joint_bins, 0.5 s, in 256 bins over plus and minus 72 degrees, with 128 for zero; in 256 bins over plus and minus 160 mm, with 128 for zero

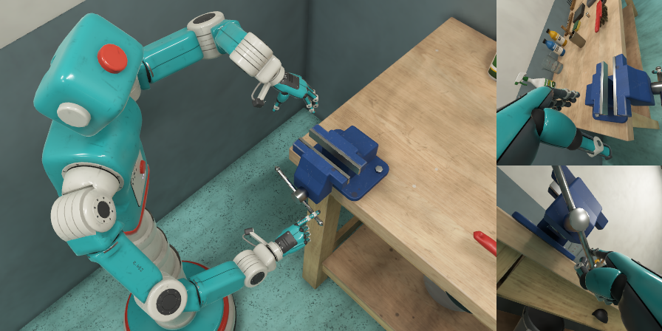R joints 31 26 -55 70 -151 -19 -156, 424 -27 861, 53 61 -60, 61 22 76, 0, tips 22 52 62, 15 87 72, 3 27 42, -6 25 39, -15 25 36. L joints 91 41 -60 106 62 -98 55, 396 116 1099, 0 0 -100, -100 0 0, 63, tips 10 8 81, 14 -69 82, 3 -70 83, -8 -70 80, -19 -69 68. Torso joints 391. Camera 385 -543 1909, -8 54 -84, 100 5 -6

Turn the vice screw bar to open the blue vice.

124 131 118 150 124 132 127 0 128 128 128 129 119 130 128 128 128 128 128 128 128 128 128 128 129 128 130 128 127 129 255 128 128 128 128 128 128 128 128 128 128 128 128 128 128 128 128
